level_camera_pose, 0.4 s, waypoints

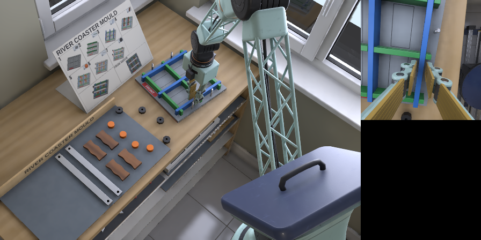R 189 1432 1080, 0 100 0, 66 0 -75, 21. Camera 2289, 8 83 56, 100 -9 0
R547858520500600500566500425021

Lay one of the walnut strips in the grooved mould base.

R547854520500600500566500425050
